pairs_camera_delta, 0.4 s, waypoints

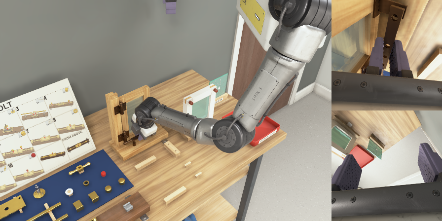R 13 -422 1318, 0 76 65, -12 -65 75, 94. L -96 93 1289, -20 54 82, 57 74 -35, 14. Camera 977, 0 -76 -65

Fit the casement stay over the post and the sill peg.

R: position x=+0 y=+0 z=+0 | L: position x=+0 y=+2 z=+2 rotation rx=+0.0 ry=-0.1 rz=+0.0 grip=-14
